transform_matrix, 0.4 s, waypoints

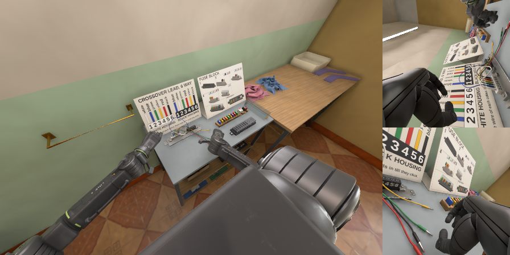R 421 -416 53, 26 -16 -95, 55 -79 29, 6, tips 15 26 91, 15 53 91, 5 36 62, -8 34 55, -18 32 50. L 525 -107 173, 72 -29 -63, -9 86 -50, 6, tips 15 -26 90, 15 -53 92, 5 -37 62, -8 -34 56, -18 -33 49. Base. Head -34 50. Camera 117 -44 699, 53 -36 -77, -56 -83 0
right matrix: 0.795 0.547 0.263 0.421 0.596 -0.787 -0.163 -0.416 0.117 0.286 -0.951 0.053; gripper: 0.006; thumb: 0.015 0.026 0.091; index: 0.015 0.053 0.091; middle: 0.005 0.036 0.062; ring: -0.008 0.034 0.055; little: -0.018 0.032 0.050
left matrix: -0.687 -0.090 0.721 0.525 -0.415 0.863 -0.288 -0.107 -0.596 -0.497 -0.631 0.173; gripper: 0.006; thumb: 0.015 -0.026 0.090; index: 0.015 -0.053 0.092; middle: 0.005 -0.037 0.062; ring: -0.008 -0.034 0.056; little: -0.018 -0.033 0.049
base: 0.000 0.000 0.000
head: -0.594 0.873

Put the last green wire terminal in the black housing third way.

right matrix: 0.816 0.577 0.013 0.455 0.578 -0.816 -0.010 -0.413 0.004 0.015 -1.000 0.014; gripper: 0.000; thumb: 0.015 0.031 0.089; index: 0.016 0.048 0.089; little: -0.018 0.033 0.049
left matrix: -0.687 -0.090 0.721 0.525 -0.415 0.863 -0.288 -0.107 -0.596 -0.497 -0.631 0.172; gripper: 0.007; thumb: 0.015 -0.026 0.091; little: -0.018 -0.034 0.049
head: -0.592 0.873
